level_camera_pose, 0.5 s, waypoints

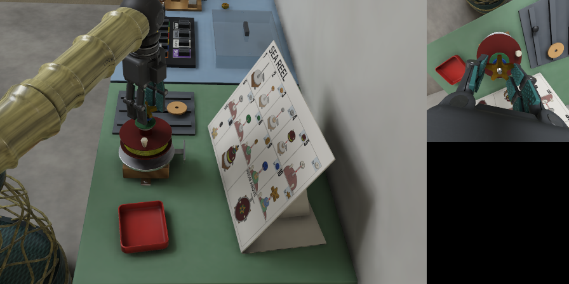R -112 700 889, 1 100 0, 59 0 81, 49. Camera 881, 4 67 74, 100 -6 0
R472675472501600500559500581049

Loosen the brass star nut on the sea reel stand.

R472675474500600500467500594040
